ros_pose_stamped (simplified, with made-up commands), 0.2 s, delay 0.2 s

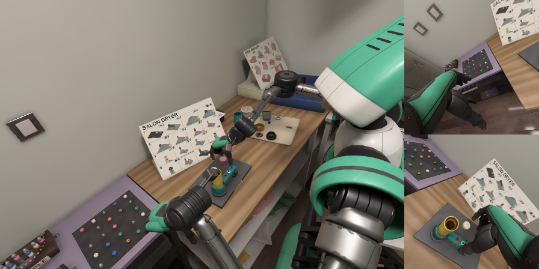R 508 52 170, 1 0 -100, 100 -3 1, 47, tips 15 5 126, 15 90 125, 6 44 75, -10 40 66, -22 39 59. L 445 430 277, 0 0 -100, -100 0 0, 96, tips 15 12 123, 21 -106 124, 4 -106 125, -13 -107 122, -28 -104 102. Base. Camera 164 602 799, 49 -64 -59, -84 -52 -15
right_pose: {position: {x: 0.5080, y: 0.0522, z: 0.1699}, orientation: {x: 0.718, y: 0.696, z: 0.003, w: 0.003}}
right_gripper: {position: 0.0470}
right_thumb: {thumb_x: 0.0153, thumb_y: 0.0048, thumb_z: 0.1264}
right_index: {index_x: 0.0150, index_y: 0.0898, index_z: 0.1253}
right_middle: {middle_x: 0.0060, middle_y: 0.0438, middle_z: 0.0747}
right_ring: {ring_x: -0.0100, ring_y: 0.0401, ring_z: 0.0658}
right_little: {little_x: -0.0215, little_y: 0.0391, little_z: 0.0595}
left_pose: {position: {x: 0.4455, y: 0.4295, z: 0.2773}, orientation: {x: 0.707, y: -0.707, z: 0.000, w: 0.001}}
left_gripper: {position: 0.0960}
left_thumb: {thumb_x: 0.0150, thumb_y: 0.0120, thumb_z: 0.1231}
left_index: {index_x: 0.0211, index_y: -0.1057, index_z: 0.1242}
left_middle: {middle_x: 0.0040, middle_y: -0.1062, middle_z: 0.1253}
left_ring: {ring_x: -0.0126, ring_y: -0.1069, ring_z: 0.1215}
left_little: {little_x: -0.0282, little_y: -0.1044, little_z: 0.1022}
base: {forward: 0.0000, left: 0.0000, turn_left: 0.000}

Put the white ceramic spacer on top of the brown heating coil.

right_pose: {position: {x: 0.4971, y: -0.0472, z: 0.1600}, orientation: {x: 0.735, y: 0.678, z: 0.000, w: 0.003}}
right_gripper: {position: 0.0403}
right_thumb: {thumb_x: 0.0151, thumb_y: 0.0108, thumb_z: 0.1247}
right_index: {index_x: 0.0150, index_y: 0.0777, index_z: 0.1255}
right_middle: {middle_x: 0.0060, middle_y: 0.0438, middle_z: 0.0728}
right_ring: {ring_x: -0.0100, ring_y: 0.0400, ring_z: 0.0652}
right_little: {little_x: -0.0208, little_y: 0.0392, little_z: 0.0589}
left_pose: {position: {x: 0.4455, y: 0.4290, z: 0.2777}, orientation: {x: 0.707, y: -0.707, z: 0.000, w: 0.000}}
base: {forward: 0.0000, left: 0.0001, turn_left: 0.000}
